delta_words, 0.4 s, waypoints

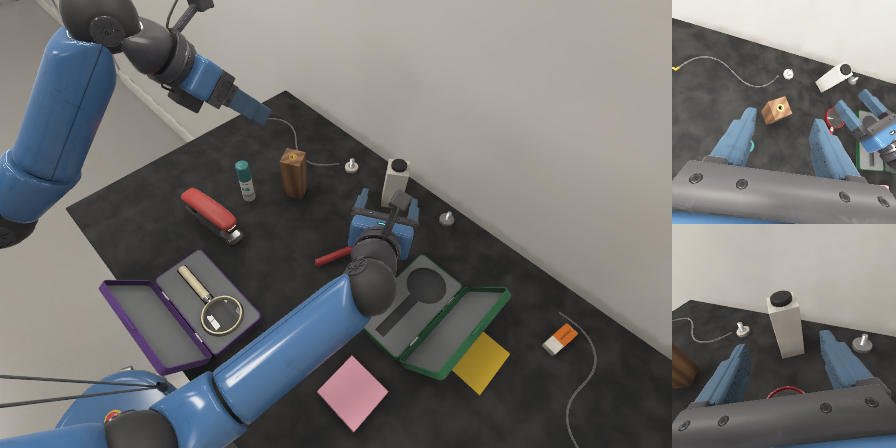R 109 532 424, 24 34 91, 97 0 -25, 78. L -129 388 500, 56 76 32, 66 -18 -73, 61. Base. Camera 619, 2 82 58, 100 -3 0

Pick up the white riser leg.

R right 15 down 34 away 35 ccw 2 close 8 L right 0 B500500500
